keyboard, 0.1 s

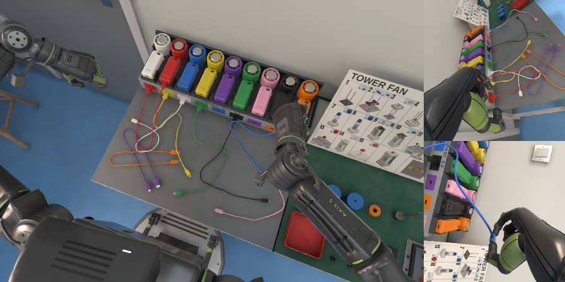R 237 659 280, 72 57 39, -47 0 88, 5, tips 18 32 107, 21 59 109, 7 45 63, -10 43 56, -22 42 51. L -350 729 410, 0 100 0, -100 0 8, 25, tips 16 -19 107, 16 -75 108, 7 -44 74, -10 -40 66, -21 -39 59. Base. Camera 951, 1 95 32, 100 -1 0

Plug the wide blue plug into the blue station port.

R> a19 f4 w3 q6 x5
